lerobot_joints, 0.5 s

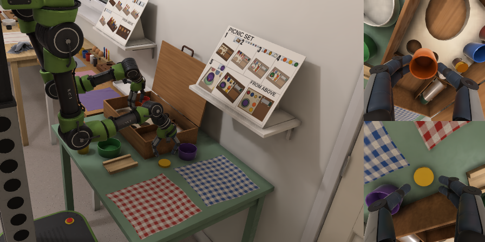R joints -6 -1 99 -18 -62 -151, 522 -210 71, 0 0 -100, -94 34 0, 56, tips 0 -36 145, 12 36 147, -12 36 147. L joints -18 7 103 -29 -82 -136, 542 131 152, -1 1 -100, 87 50 0, 48, tips 0 33 145, 12 -32 147, -12 -33 147. Torso joints 678. Base. Camera -219 -1369 1027, 50 71 -49, 84 -53 9
{"right_j1.pos": -5.6, "right_j2.pos": -1.0, "right_j3.pos": 99.2, "right_j4.pos": -18.5, "right_j5.pos": -62.3, "right_j6.pos": -151.3, "right_grip.pos": 44, "right_thumb_x.pos": 0.0, "right_thumb_y.pos": -36.5, "right_thumb_z.pos": 144.9, "right_index_x.pos": 11.5, "right_index_y.pos": 36.3, "right_index_z.pos": 146.8, "right_middle_x.pos": -11.5, "right_middle_y.pos": 36.4, "right_middle_z.pos": 147.0, "left_j1.pos": -17.5, "left_j2.pos": 7.4, "left_j3.pos": 103.0, "left_j4.pos": -28.8, "left_j5.pos": -82.2, "left_j6.pos": -135.9, "left_grip.pos": 38, "left_thumb_x.pos": 0.0, "left_thumb_y.pos": 32.7, "left_thumb_z.pos": 144.8, "left_index_x.pos": 11.5, "left_index_y.pos": -32.1, "left_index_z.pos": 146.7, "left_middle_x.pos": -11.5, "left_middle_y.pos": -33.2, "left_middle_z.pos": 146.9, "t1.pos": 678.0, "forward.pos": 0.0, "left.pos": 0.0, "turn_left.pos": 0.0}

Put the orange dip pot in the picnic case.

{"right_j1.pos": -5.6, "right_j2.pos": -1.1, "right_j3.pos": 99.3, "right_j4.pos": -18.4, "right_j5.pos": -62.3, "right_j6.pos": -151.3, "right_grip.pos": 45, "right_thumb_x.pos": 0.0, "right_thumb_y.pos": -36.7, "right_thumb_z.pos": 145.0, "right_index_x.pos": 11.5, "right_index_y.pos": 36.7, "right_index_z.pos": 146.8, "right_middle_x.pos": -11.5, "right_middle_y.pos": 36.8, "right_middle_z.pos": 147.0, "left_j1.pos": -17.3, "left_j2.pos": 12.8, "left_j3.pos": 85.9, "left_j4.pos": -30.1, "left_j5.pos": -71.5, "left_j6.pos": -130.1, "left_grip.pos": 27, "left_thumb_x.pos": 0.0, "left_thumb_y.pos": 22.2, "left_thumb_z.pos": 142.6, "left_index_x.pos": 11.5, "left_index_y.pos": -23.4, "left_index_z.pos": 145.4, "left_middle_x.pos": -11.5, "left_middle_y.pos": -23.3, "left_middle_z.pos": 145.4, "t1.pos": 678.0, "forward.pos": -0.1, "left.pos": 0.1, "turn_left.pos": 0.0}
